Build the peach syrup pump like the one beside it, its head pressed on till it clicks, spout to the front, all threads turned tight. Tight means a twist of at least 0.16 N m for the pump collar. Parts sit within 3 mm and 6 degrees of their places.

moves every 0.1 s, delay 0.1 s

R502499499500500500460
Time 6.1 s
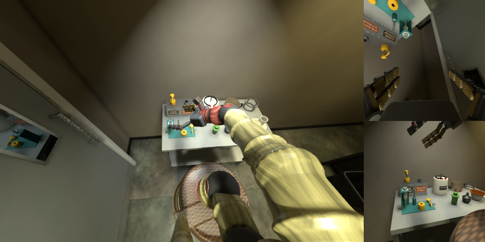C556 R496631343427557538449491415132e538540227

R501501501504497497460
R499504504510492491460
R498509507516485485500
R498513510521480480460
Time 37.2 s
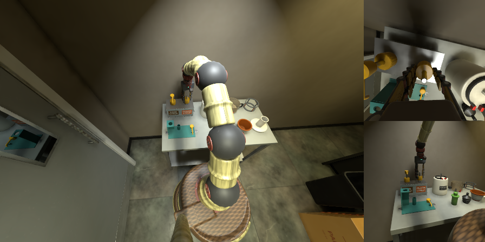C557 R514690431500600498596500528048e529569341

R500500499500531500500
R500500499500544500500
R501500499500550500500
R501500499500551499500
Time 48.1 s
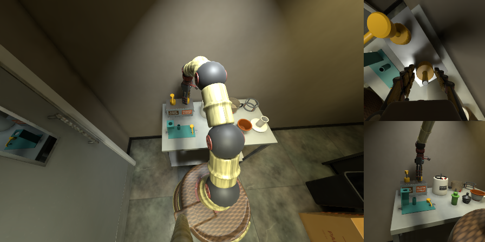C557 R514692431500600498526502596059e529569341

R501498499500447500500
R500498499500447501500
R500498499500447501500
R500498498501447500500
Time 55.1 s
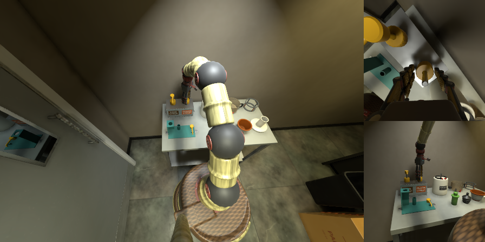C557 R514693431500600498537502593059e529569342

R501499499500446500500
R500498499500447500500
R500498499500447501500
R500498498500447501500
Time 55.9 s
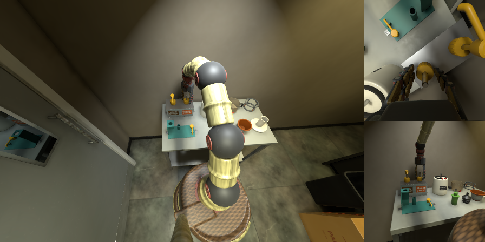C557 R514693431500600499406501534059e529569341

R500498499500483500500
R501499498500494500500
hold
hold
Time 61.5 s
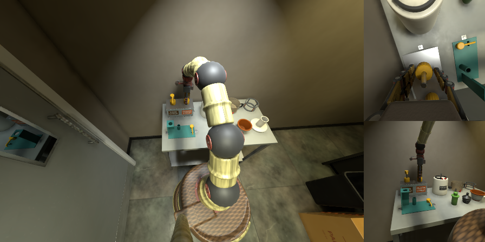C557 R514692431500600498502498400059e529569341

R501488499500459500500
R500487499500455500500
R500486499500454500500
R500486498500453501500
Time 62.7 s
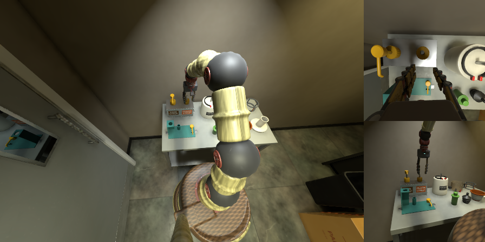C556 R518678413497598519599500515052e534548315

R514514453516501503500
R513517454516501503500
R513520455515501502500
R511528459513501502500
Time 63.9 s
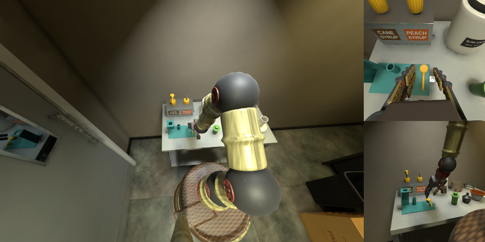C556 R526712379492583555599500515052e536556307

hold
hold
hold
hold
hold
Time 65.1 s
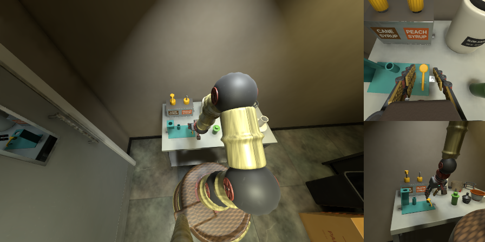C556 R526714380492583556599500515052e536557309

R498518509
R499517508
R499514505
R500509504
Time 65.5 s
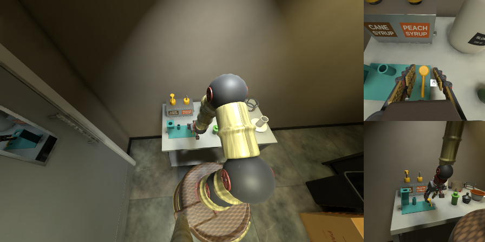C556 R525722384492583555599500515052e535564316

R500505502
R500503501
hold
hold
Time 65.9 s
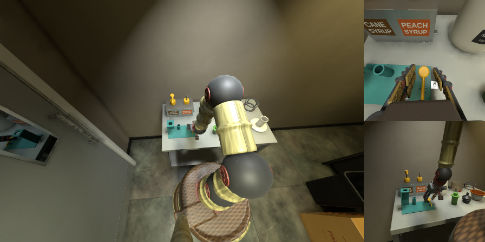C556 R525724385492583555599500515052e535566318

R501498499500500500460
R501499499500500500460
R500499500500500500460
hold
R500498499500500500460
R501498499500500500460
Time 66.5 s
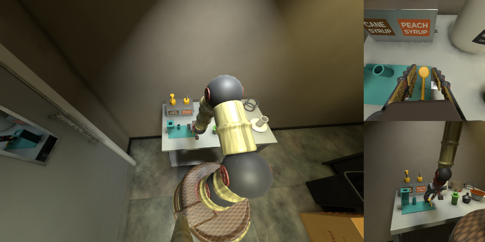C556 R525724385492583555599500515038e535566318

R501498499500500501466
hold
hold
hold
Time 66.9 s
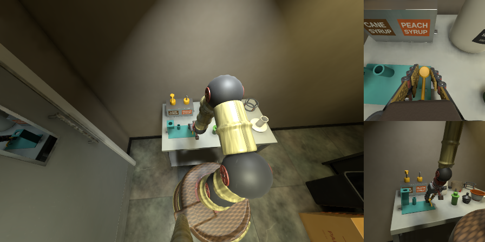C556 R525724385491583555599500515032e535566318

hold
hold
R501487499
R501474499
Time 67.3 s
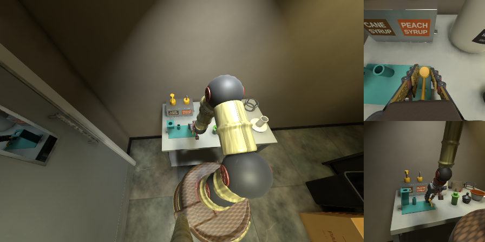C556 R525724384491583555599500515032e535564316

R500460499500501500500
R500452499500502500500
R500448500
R499448503
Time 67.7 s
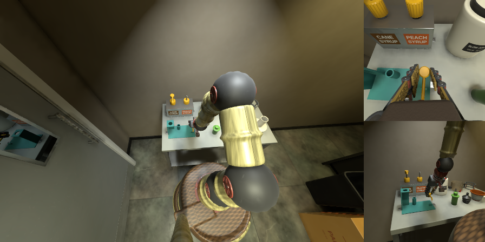C556 R525706385492583556599500513032e537551302

R496451512
R493456521
R489460530500499500500
R487464535500498500500
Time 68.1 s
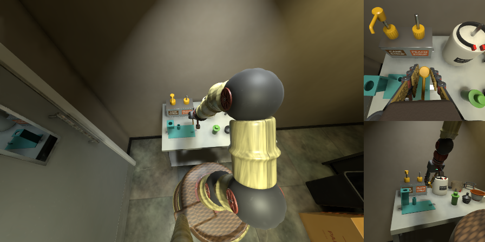C556 R523686392492583555599500514032e537543293

R487465537500498500500
R487466537
R488471539501499500500
R490477541
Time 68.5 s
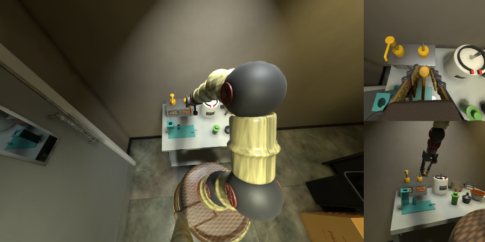C556 R516671410491583555599500516032e536542296

R493487542
R496495540
R499500529
R500499518
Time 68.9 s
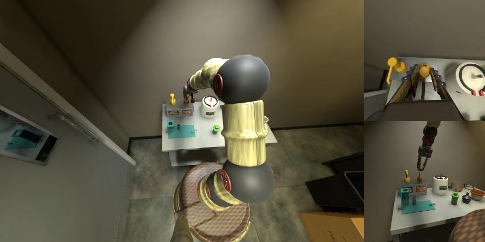C556 R514668426491583554599500516032e534545307

R500499509
R500499505
R501499502
hold
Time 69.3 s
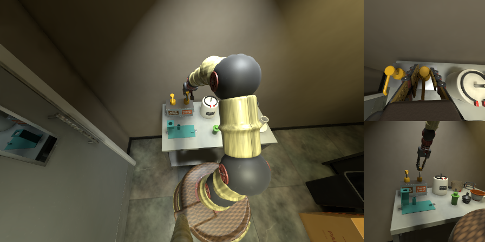C556 R514669430491583555599500516032e534547310

hold
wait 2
R500501499
R500504498
R500506499
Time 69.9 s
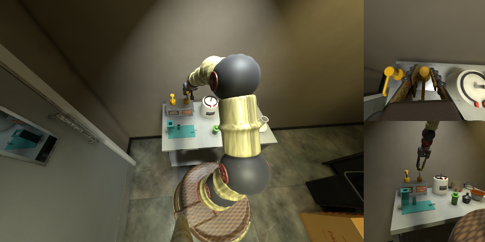C556 R514669430491583555599500516032e534547310

R501506499
R501504499
R501503499
hold
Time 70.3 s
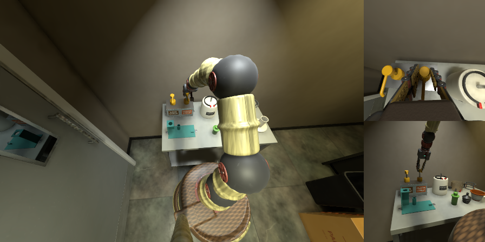C556 R514672430491583555599500516032e534548311

hold
hold
R501501499
R501505499
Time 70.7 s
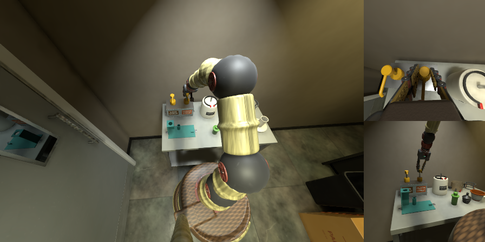C556 R514673430491583555599500516032e534548312

R501507498499501500500
R501510496498501500500
R501512496497500500500
R501515495
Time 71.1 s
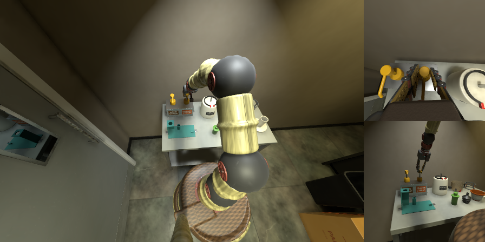C556 R514674431491583555599500516032e533549314

R501516495496500499500
R502518494
R502519494
R502518494496500499500
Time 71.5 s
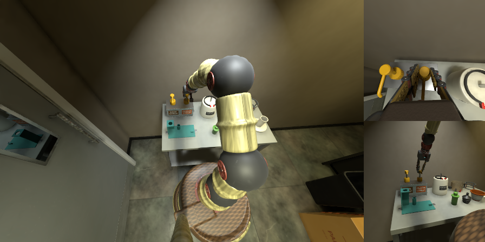C556 R514675431491583555599500516032e533550314

R502517493
R502516494
R502513495497500500500
R501508496498500500500
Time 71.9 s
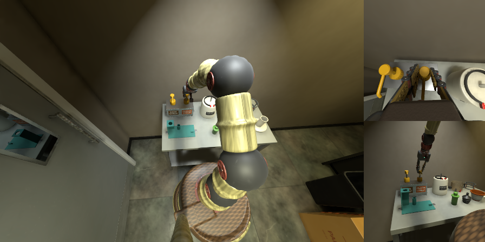C556 R514675431492583555599500516032e533550315

R501504497499500500500
R501500498
R501498498500500500500
R501498499
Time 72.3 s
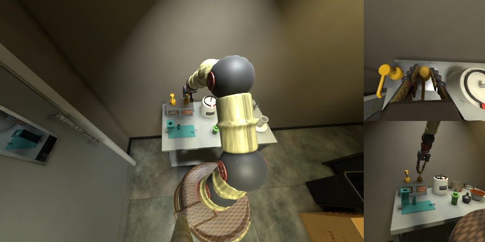C556 R514675430492583555599500516032e533549313

hold
hold
R501496499
R501494500
R500492500
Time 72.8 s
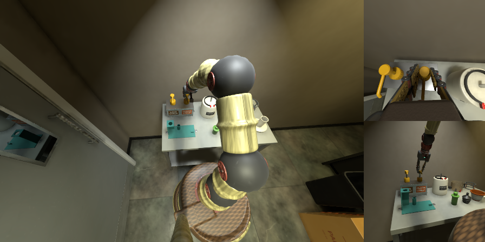C556 R514675430492583555599500516032e534549312

R500492499
R501492499
R501493499
hold
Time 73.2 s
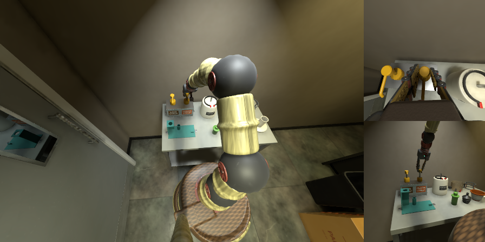C556 R514672430492583555599500516032e534548311

hold
hold
R500501499
R500505499
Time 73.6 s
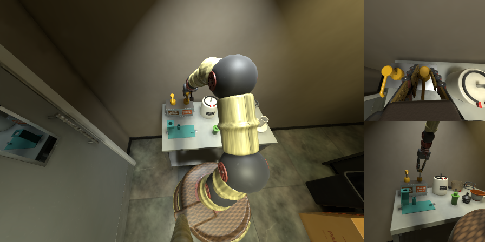C556 R514672430492583555599500516032e534548311

R501508498
R501507499500500501520
R501503499
hold
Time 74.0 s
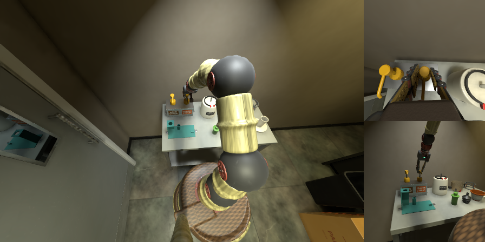C556 R514675430491583555599500515032e534549313

hold
hold
hold
hold
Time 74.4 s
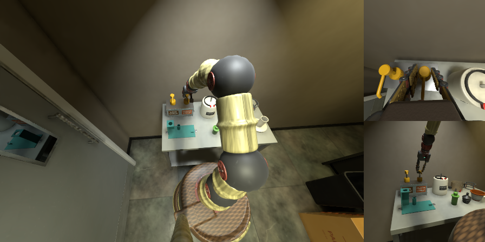C556 R514675430491583555599500515047e534549313

hold
R501497498501500500508
R502489494
R502480489501500500500
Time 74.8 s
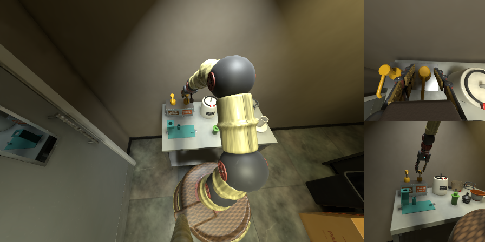C557 R514674429491583555599500516060e534548311

R503469484502500500500
R504464481502500500500
R504464482502500500500
R503470484502500500500
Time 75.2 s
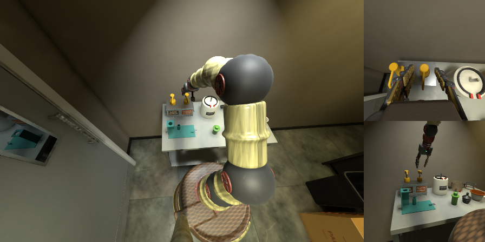C556 R515660423491581558599500516060e536541299

R502479489
R502486493
R501491496500500501500
R501493497
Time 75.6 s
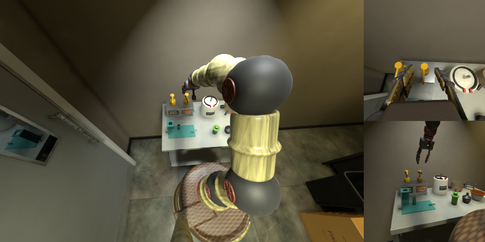C556 R516653419491580559599500516060e537538292

hold
hold
hold
hold
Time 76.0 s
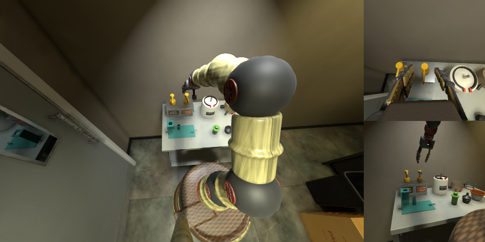C556 R516653419490580559599500516060e537538292

hold
hold
hold
hold
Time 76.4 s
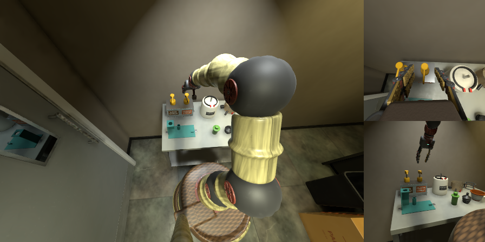C556 R516653419490580559599500516060e537538292

hold
hold
hold
hold
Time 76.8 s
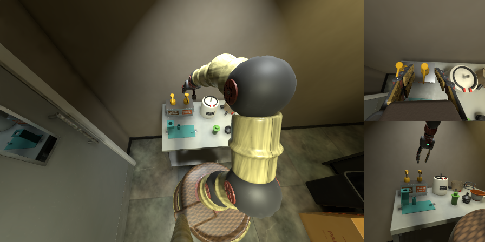C556 R516653419490580559599500516060e537538292

done
